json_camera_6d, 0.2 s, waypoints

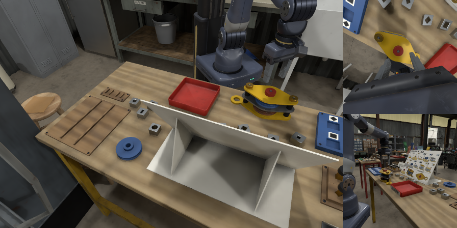R 354 -130 732, 6 71 70, -94 28 -21, 54. Camera 607, -6 -71 -70
{"arm": {"position": [0.354, -0.130, 0.732], "rotation": [0.348, 0.643, -0.682, -0.936, 0.282, -0.211], "gripper": 0.054}}

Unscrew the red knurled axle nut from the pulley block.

{"arm": {"position": [0.356, -0.127, 0.736], "rotation": [0.353, 0.642, -0.681, -0.934, 0.286, -0.215], "gripper": 0.054}}
